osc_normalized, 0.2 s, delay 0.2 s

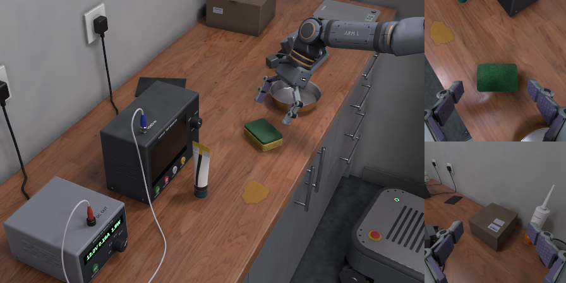R 675 -178 297, 65 71 -27, 74 -67 -1, 106. L 397 557 83, 21 45 -87, 90 -43 0, 106. Camera -135 1635 910, 44 -66 -61, -83 -56 2

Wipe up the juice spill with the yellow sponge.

[0.000, 0.000, 0.000, 0.000, 0.000, 0.000, -1.00, 0.000, 0.000, 0.000, 0.000, 0.000, 0.000, -1.00]
